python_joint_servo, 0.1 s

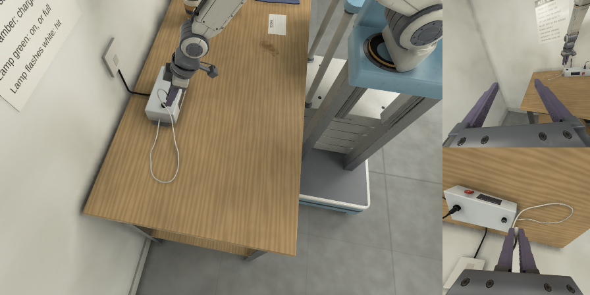R joints 78 53 93 0 11 -1, 401 -739 145, 8 -37 -93, 98 22 0, 9. L joints -6 42 147 118 90 -16, 606 -63 335, 37 -93 -7, -92 -36 -14, 80. Torso joints 927. Camera 847 -507 799, -44 -7 -90, -19 98 2
right.servo_j([1.356, 0.933, 1.626, 0.002, 0.194, -0.009])
right.gripper.move(0.009)
left.servo_j([-0.097, 0.741, 2.559, 2.051, 1.575, -0.278])
left.gripper.move(0.080)
torso.move(0.927)

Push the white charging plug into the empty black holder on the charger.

right.servo_j([1.416, 1.036, 1.453, 0.001, 0.239, -0.007])
right.gripper.move(0.000)
